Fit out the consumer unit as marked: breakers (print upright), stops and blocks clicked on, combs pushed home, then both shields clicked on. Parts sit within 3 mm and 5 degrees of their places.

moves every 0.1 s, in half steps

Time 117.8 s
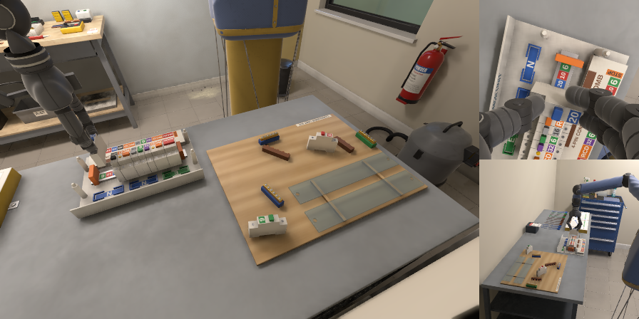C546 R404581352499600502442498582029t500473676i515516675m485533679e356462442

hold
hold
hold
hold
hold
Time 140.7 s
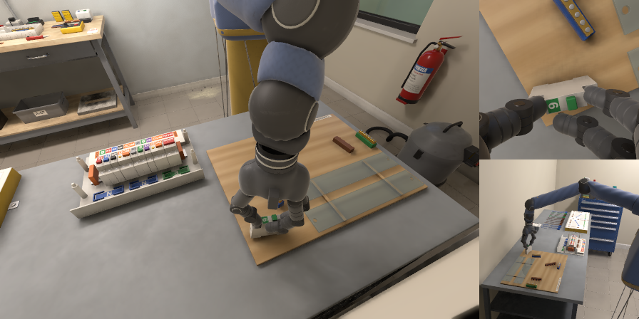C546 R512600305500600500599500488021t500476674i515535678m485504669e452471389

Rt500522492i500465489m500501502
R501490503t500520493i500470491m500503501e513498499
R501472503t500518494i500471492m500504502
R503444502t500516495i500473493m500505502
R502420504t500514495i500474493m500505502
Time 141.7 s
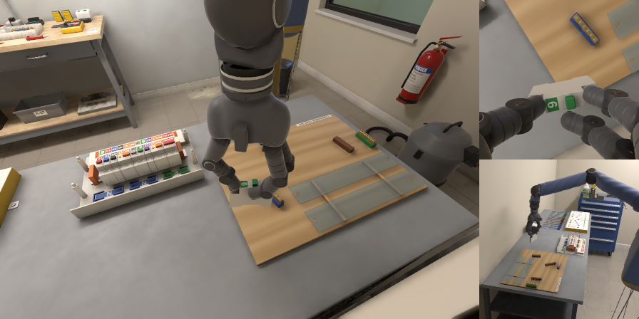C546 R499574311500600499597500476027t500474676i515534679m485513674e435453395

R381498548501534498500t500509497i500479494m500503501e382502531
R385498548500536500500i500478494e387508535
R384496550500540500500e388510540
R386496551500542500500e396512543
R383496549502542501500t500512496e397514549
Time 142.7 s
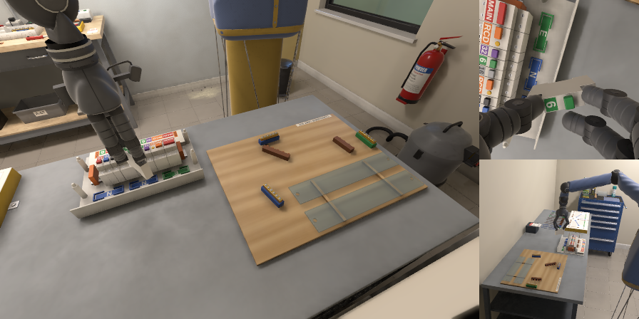C546 R434574336501600498553498415028t500473676i515533679m485514674e375457424

R385496548500538500500e421520567
R385496548500536500500e424522569
R384496550500534500500e430520571
R395502545500528500500e443518563
R415514537500520500500
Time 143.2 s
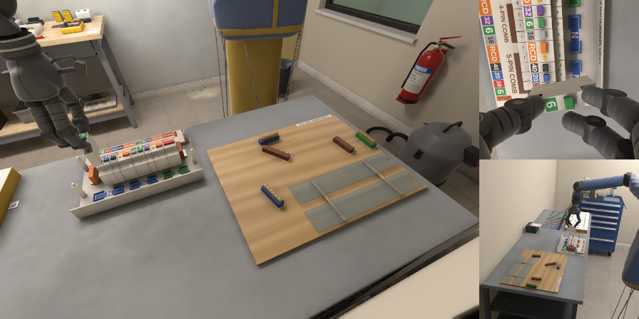C546 R403575349501600497523497403028t500473676i515533679m485514674e354461445

R442524526502514501500
R471530514502508501500
R491524506501504503500
R501508503499502502500
R503496502
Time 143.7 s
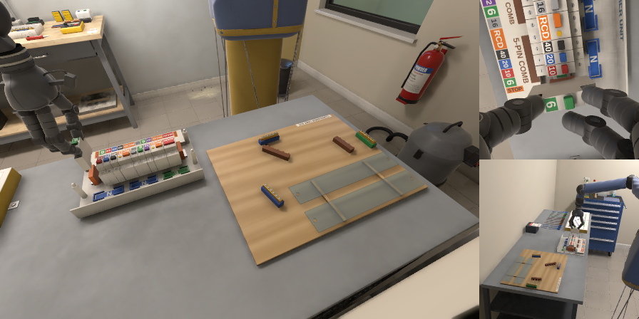C546 R394581352500600498516498401028t500473676i515533679m485514674e350465449

hold
hold
R502496501
hold
R504496501
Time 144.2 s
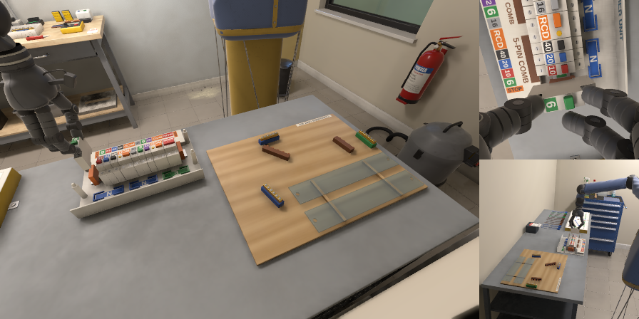C546 R394581352501600498516498401028t500473676i515533679m485514674e350465449

hold
hold
hold
R504504501500504500500
R506514499500508500500
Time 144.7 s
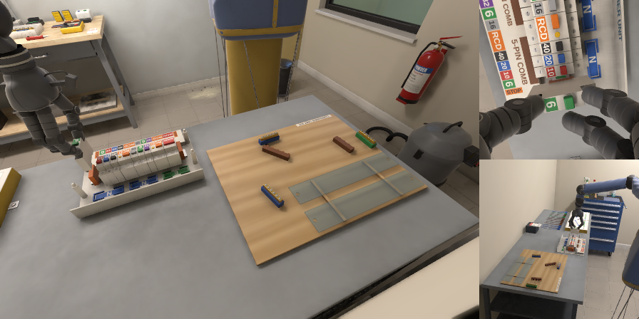C546 R395582352501600498514498401028t500473676i515533679m485514674e350465449

R504526501
R503530502498502499500
R505524503
R504514505
R505508503e504502493
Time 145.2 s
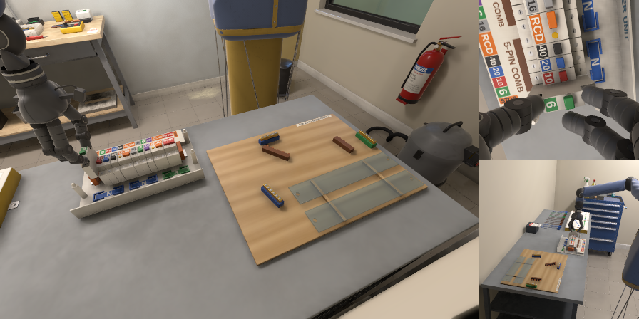C546 R396589352501600497512497401028t500473676i515533679m485514674e350469448

R505504503
R505502503
R502506504
R501508503
R502508501
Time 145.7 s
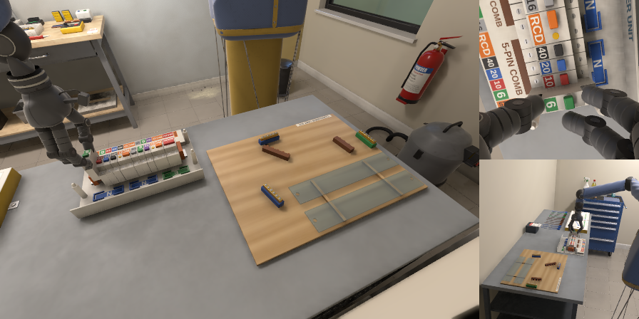C546 R396592352501600497512497401028t500473676i515533679m485514674e350469447

R502504501
hold
hold
R503494502
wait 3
R502496504
Rt500514496i500476492m500499500
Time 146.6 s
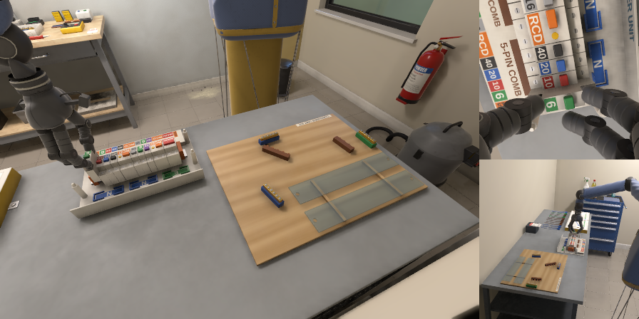C546 R396593352501600497512497401028t500473676i515533679m485514674e350470447

hold
hold
R502508501
R502520501
R501524503t500513496i500478493
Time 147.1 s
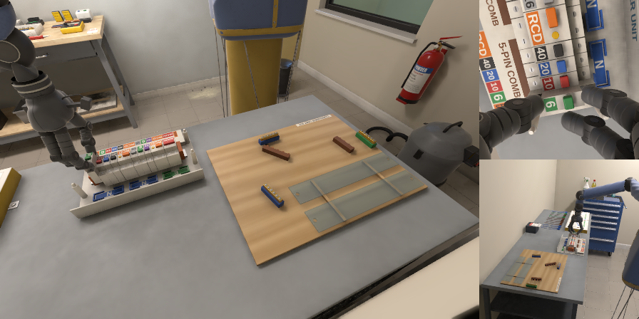C546 R396595352501600497512497401028t500473676i515532679m485513674e351471447

R502520504
R502516504m500501500
R503512502
R502508501
R502510501
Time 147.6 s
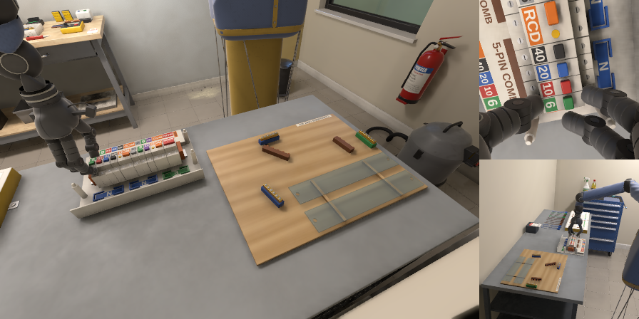C546 R396599352501600497512497401028t500473676i515532678m485514674e351473446

R502514501
R501518503t500515495i500477493m500499500
Rt500519493i500479495m500498500
Rt500521492i500477494m500496499
Rt500523492i500475494m500495499
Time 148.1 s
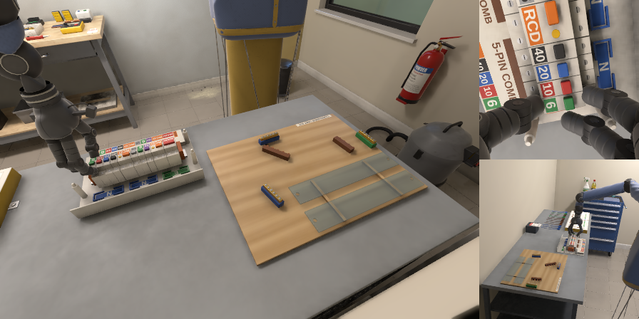C546 R396600352501600497512497401027t500474675i515533678m485513674e351473445

hold
hold
Rt500519494i500476494m500501500
R502518501t500518494i500477494
R502520501t500517495i500477495m500503501
R502524501e506504492
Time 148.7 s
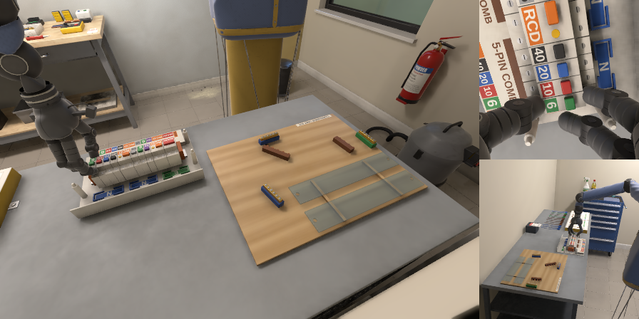C546 R396600352501600498512497401025t500474675i515533678m485510673e351474445

R502526501t500519494i500476494m500501500e506504492
R503526502m500499499e499516497
Re498518499
hold
Rt500521493i500475494m500499500
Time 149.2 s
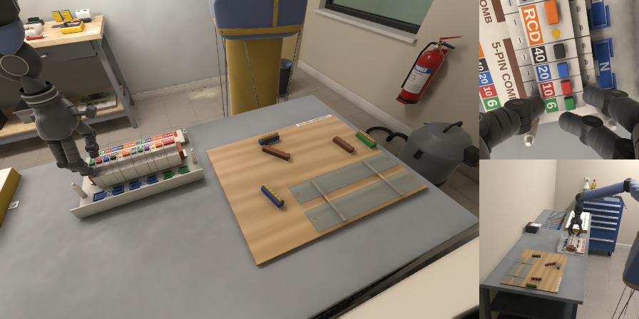C546 R396600352501600498512498401025t500474675i515533678m485511673e352473444

Rm500498500
R501518503t500511497i500487498m500499500
R501502503t500499500i500499500m500501500
R503492502t500498500i500501500m500503500
Rt500498500i500503500m500504500
Rt500498500i500504500m500505501
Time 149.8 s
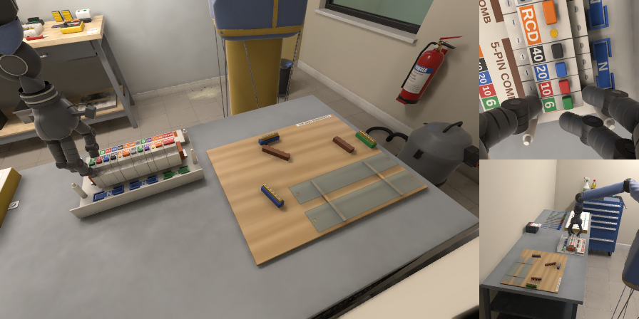C546 R396600352501600498512498401030t500470675i515534678m485512673e351473445

Rt500493500i500508500m500515502
R502494504t500481501i500515500m500528504
Rt500480501i500515500m500531504
R501488503t500486501i500509500m500524503
R502470504i500502499
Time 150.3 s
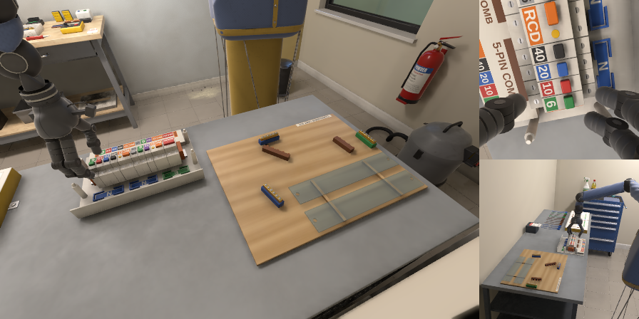C546 R396599352501600497512497401073t500451677i515550678m485543677e351472446

R514448505500496500500i500499500m500506501
R530434506500490500500e508474496
R563442511502480501500e518468483
R600464517502470501500m500501500e528476469
R622486520500462500500e535486459
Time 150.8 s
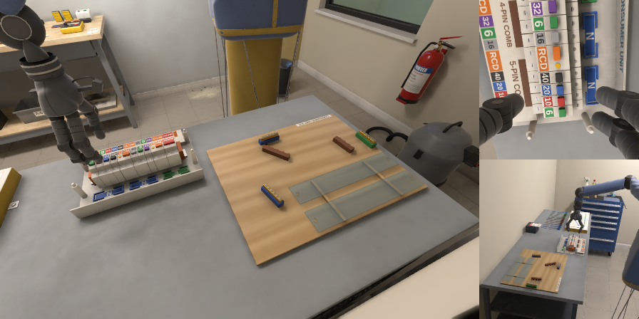C546 R409586354501600497526497404076t500450677i515549678m485548678e353465444

R627496519500458500500e542488451
R627498523500454500500e546490449
R627498523500448500500e549490449
R627496523500444500500e557490444
R628498521501442498500e564492442
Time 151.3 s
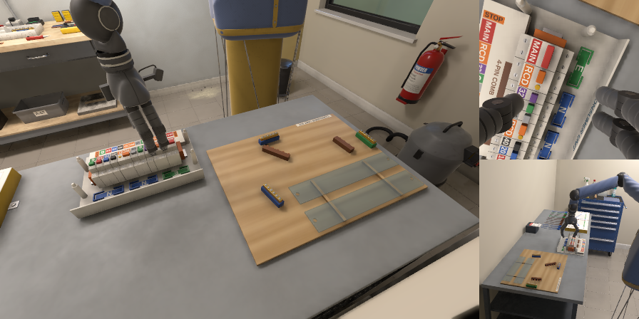C546 R443586359501600498566497425077t500450677i515549678m485549678e367461430

R630498522501440498500e564490444
R630498522500438500500e572488443
R628496521500436500500e577488443
R626496520500434500500e583488445
R628498521500434500500e586488447
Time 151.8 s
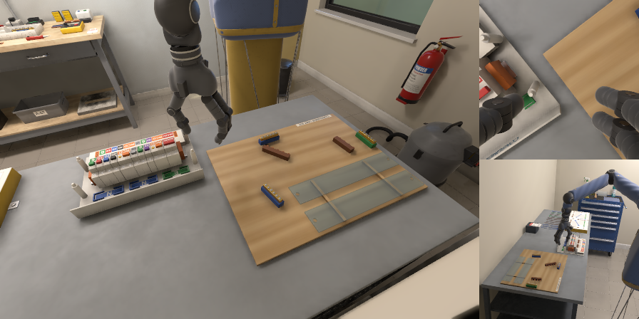C546 R477586364502600499597498475077t500450677i515549678m485549678e389456414

R628498521498432499500e591486451
R630496522498432499500e597488452
R628496521500432500500e603490454
R628498521500432500500e607488459
R628498521500432500500e611490464
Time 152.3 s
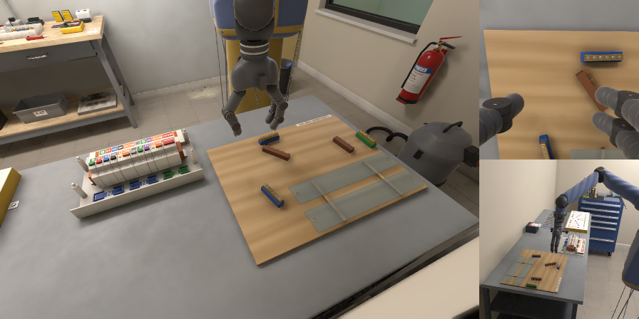C546 R512586370502600500592498539077t500450677i515549678m485549678e418451401

R628496521500434500500e612490470
R628496521498434499500e616492475
R628498521497436501500e620492480
R628498521499438502500e624494485
R628498521500440500500e624494492
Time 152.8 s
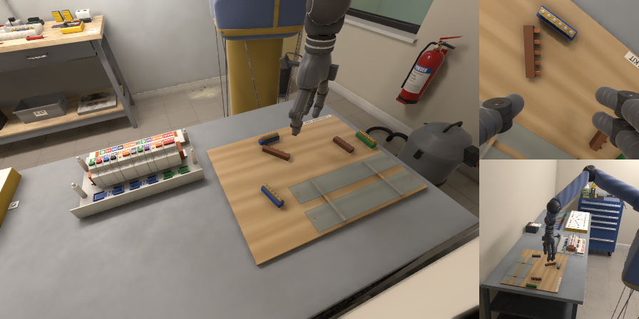C546 R546586375501600501553499585077t500450677i515549678m485549678e451448395

R627498523498442499500e622496498
R627498523498446499500e623498504
R627496523500450500500e624500509
R630498522497454501500e624504514
R630500522497456501500e626506520
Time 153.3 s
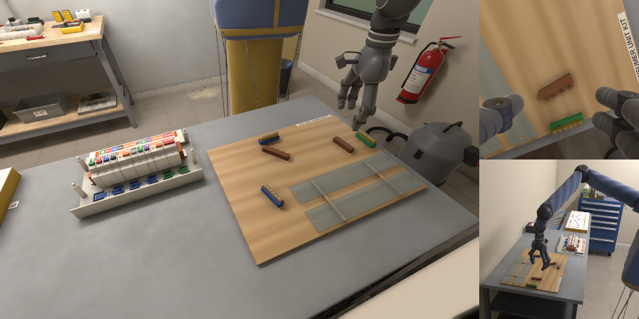C546 R580586380500600501506499600077t500450677i515549678m485549678e486446396

R615508520498464499500e614512521
R591524516498472499500
R557534512498482499500
R527538506498490499500
R506526502
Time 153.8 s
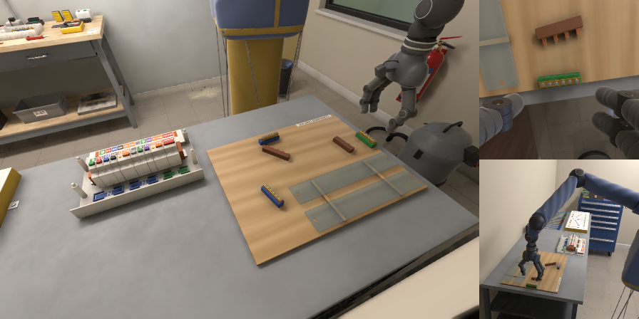C546 R602593383499600500482500598077t500450677i515549678m485549678e508451400

R499510502
hold
hold
R501498503
hold
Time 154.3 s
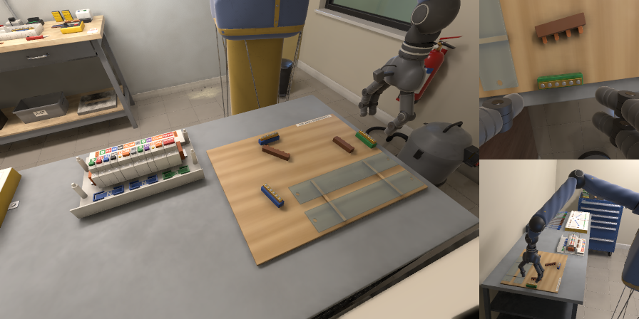C546 R602594383500600500482500598077t500450677i515549678m485549678e508452400

hold
R499500502
R497500501
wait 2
R501498503
R501500503t500503500i500497500m500497500
R499510504t500506499i500495499m500495499
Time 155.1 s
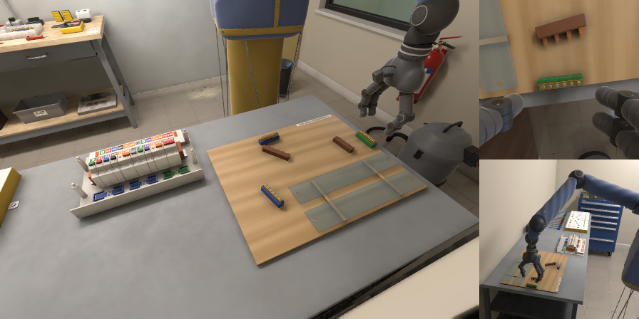C546 R601595383500600500482500598076t500450677i515549678m485549678e507452400

R499522504t500503500i500497500m500497500
R498532503t500508499i500494499m500494499
R498536503t500499500i500501500m500501500
R499536504i500501500m500501500e496546488
R501534503e493554486
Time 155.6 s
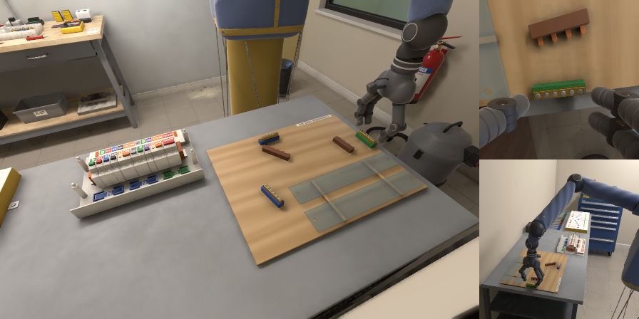C546 R601603384500600500482500598068t500455676i515545678m485545678e508460398

R499526502e495542489
R499518502e499526494
R501508503
hold
hold
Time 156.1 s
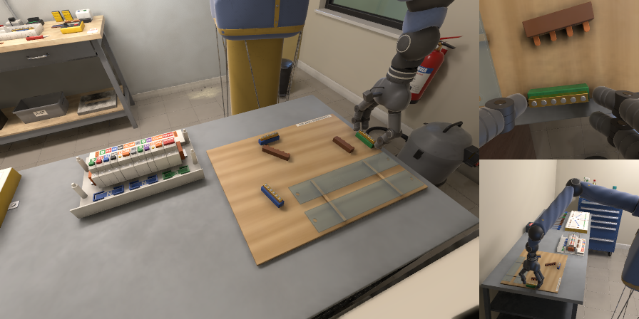C546 R601608384500600500482500598070t500453676i515545678m485545678e507465397

hold
Rt500508500i500492500m500492500
Rt500504500i500497500m500497500
Rt500515498i500489499m500489499
Rt500499500i500500501m500495500
Ri500500501
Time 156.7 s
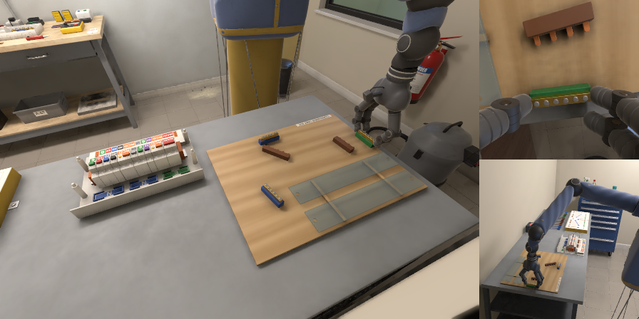C546 R601608384500600500482500598058t500460676i515542678m485537677e507465397

Rt500505500i500495499m500498500
Rt500510499i500493499m500496500
Rt500507500i500495499m500499500
Rt500506499i500494499m500498500
Ri500492499m500499500
Rt500507499i500491499m500497500
Rt500508498i500490498m500497499
hold
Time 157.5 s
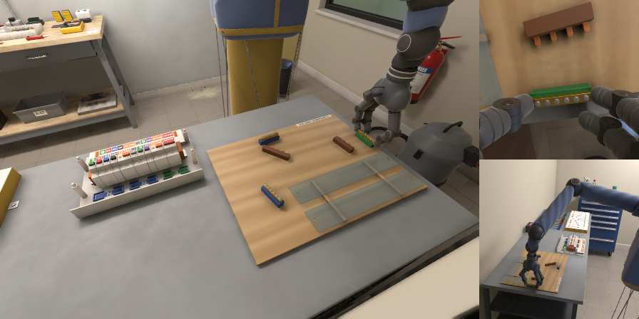C546 R601608384500600500482500598054t500461676i515542678m485532677e507465397

Rt500510498i500488498m500497499
Rt500510498i500487498m500497499
Rt500511498m500497500
Rt500512498i500486498m500497500
Ri500485498m500497500
Rt500513497i500483497m500497499
Rt500514497i500482497m500497499
Rt500515497i500481497m500497499
Rt500515496m500497499
R501488503t500516496i500479496
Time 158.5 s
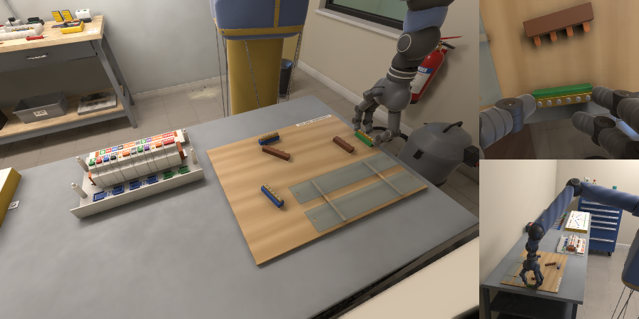C546 R601608384500600500482500598048t500464676i515543678m485525675e507465397

R501472503t500516496i500478496m500497500
R499448502t500517496i500477496m500497500
R499426502t500518495i500476495m500497499
R488410499500504500500t500518495i500474495m500497499
R469404496502508501500t500519495i500473494m500497499e459440504
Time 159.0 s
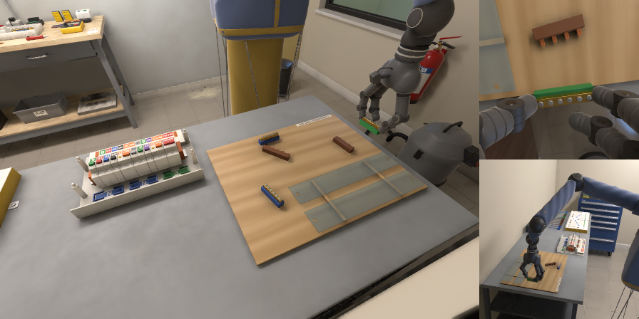C546 R600593384500600500483500599045t500465676i515544679m485521675e503456398

R437422486504514501500e433450496
R405456479504520501500t500520494i500472494m500497499
R384486475504526501500
R378496473506530502500t500521493i500470493m500497499
R377498475505532503500e392506488
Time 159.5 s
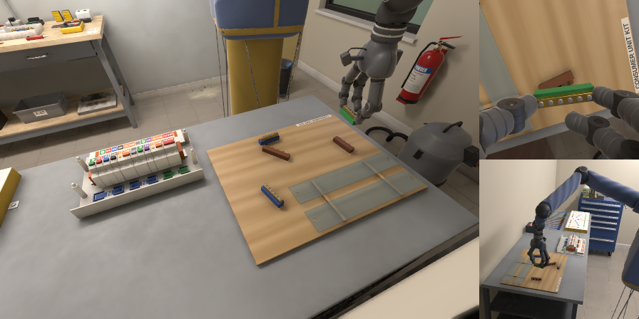C546 R575583378500600503503497600043t500466676i515544679m485517674e477449394

R381498475505534503500e396504493
R383498477507538504500e399506497
R383498477507540504500e399510499
R383498477507540504500e401514503
R383498474506540506500e403512507
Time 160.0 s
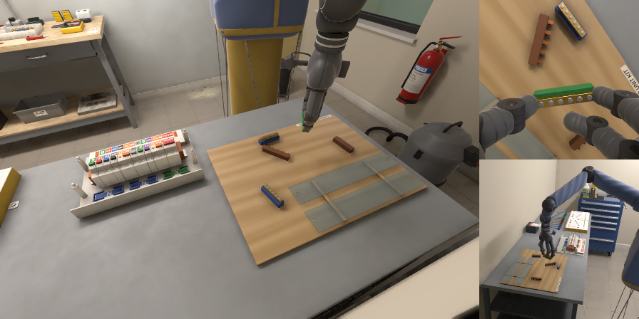C546 R542583371500600508538492592042t500466676i515545679m485516673e448450394

R383498474506542506500e408514511
R384498475507542507500e411512514
R383498477507542507500e414512517
R386496476504540508500e420512518
R381496475504540508500e425508522
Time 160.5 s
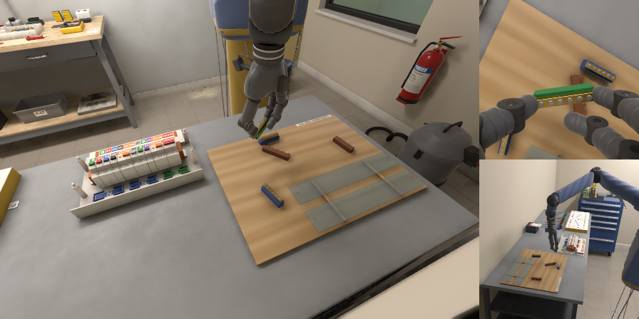C546 R510583364499599514571491570042t500466676i515545679m485516673e422452399

R383498477506540509500
R384496475506538509500
R384496475504536508500
R383498474503534509500e443508524
R383498477503532509500e451504522
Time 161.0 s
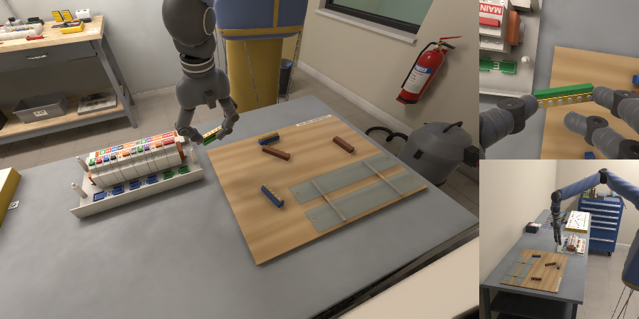C546 R477583357498598520591493541042t500466676i515545679m485516673e403454407

R384500475504528508500e454508522
R386508476503524507500e459516518
R407528481503520507500e472524510
R443550491501512506500
R478558497499506504500
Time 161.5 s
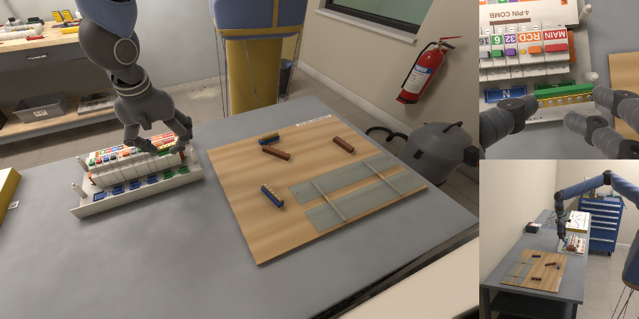C546 R451589351498597523598497521042t500466676i515545679m485516673e392459411

R496548499
R502528501
R503510502
hold
hold
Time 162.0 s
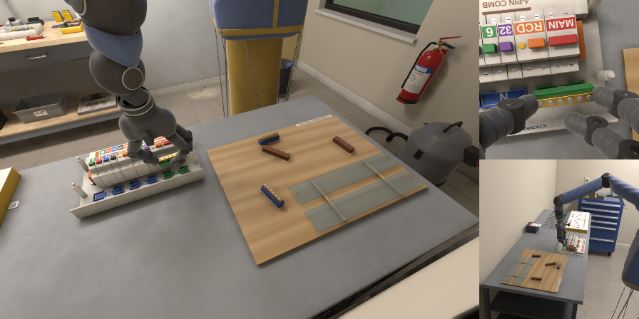C546 R450597351497597523598498520042t500466676i515545679m485516673e393463410

hold
hold
hold
R505494503
hold
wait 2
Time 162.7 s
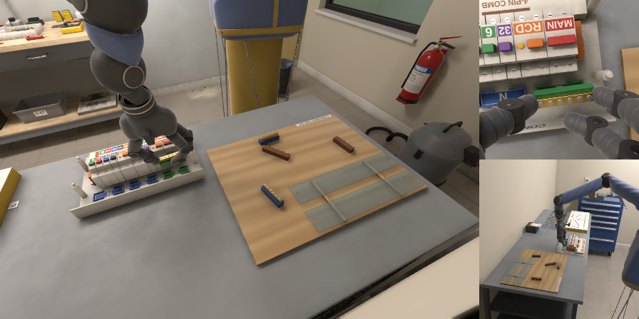C546 R450597351497597523598498520042t500466676i515545679m485516673e393463410

R498514503502502497500
R497530505505504496500
R498538503504504498500
R502534501
R502524501
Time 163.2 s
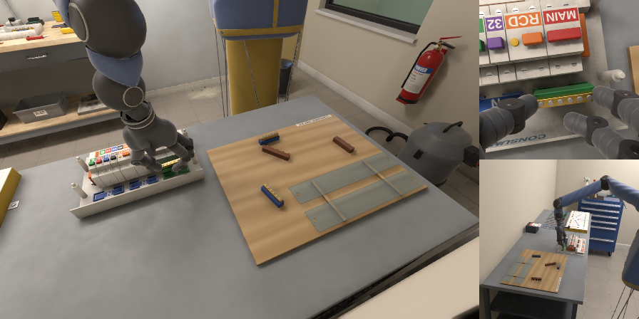C546 R449605351499597526598496518042t500466676i515545679m485516673e393469408

R502516504e506512494
R502508504e505506496
R502504501
hold
R501500498
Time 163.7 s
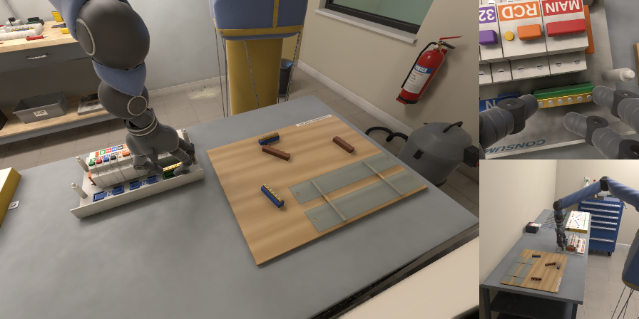C546 R449608351499597525598496518042t500466676i515545679m485516673e394470408

R499498497496500499500
R500496500493500500500
R498496506485500497500
R500496510476500496500
R498498513472500495500t500521494i500468492
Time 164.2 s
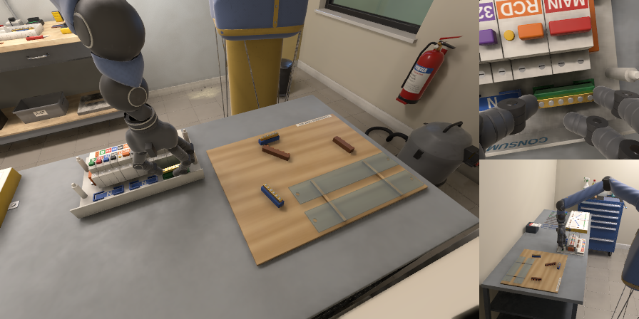C546 R449608351501599515598496518042t500466676i515545679m485516673e386470413

R501498513473500497500
R503498509484500499500
R504500505494500498500
R503502502
R502506504
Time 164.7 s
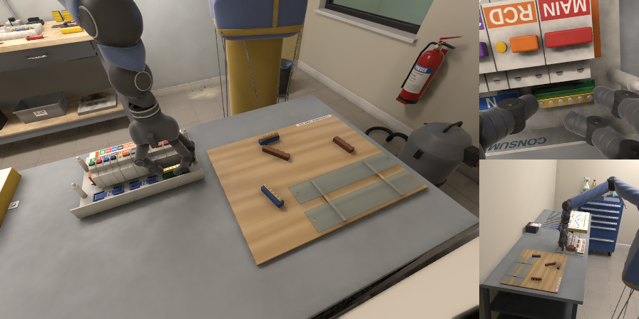C546 R449609352503600502598497519042t500466676i515545679m485516673e378471418

R502512504
R502518504
R502524504e508516491
R502528504t500523493i500472495e508516491
R502528504e503516495
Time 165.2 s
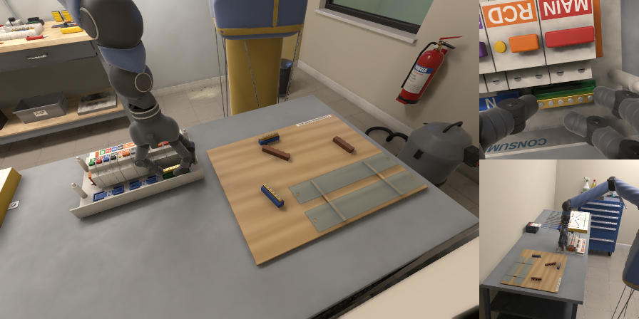C546 R449609352503600502598497519042t500467675i515545678m485516673e379471417

hold
Rt500518495i500474496m500502501
Rt500514497i500477497m500505502
R504524505t500509499i500484499
R504510505t500503500i500494500m500501500
